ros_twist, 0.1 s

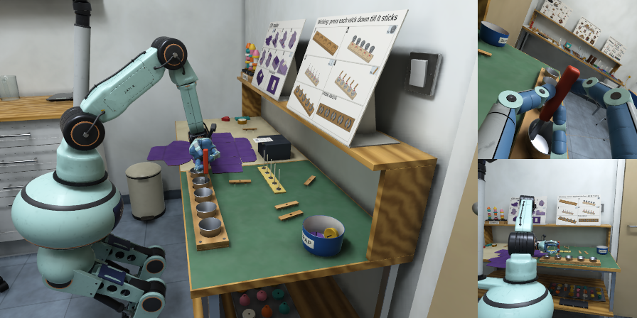R 344 -100 112, 0 -100 3, -100 0 0, 26, tips 0 -11 147, 22 14 148, -22 16 148. Base. Camera 249 -1063 503, 19 91 -38, 98 -21 -1

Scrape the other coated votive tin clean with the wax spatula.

twist: {linear: {x: -0.044, y: 0.085, z: 0.002}, angular: {x: 0.00, y: 0.00, z: 0.00}}
gripper: {position: 0.012}
thumb: {thumb_x: 0.000, thumb_y: 0.000, thumb_z: 0.000}
index: {index_x: 0.000, index_y: 0.000, index_z: 0.000}
middle: {middle_x: 0.000, middle_y: 0.000, middle_z: 0.000}
cmd_vel: {linear: {x: 0.000, y: 0.000}, angular: {z: 0.00}}
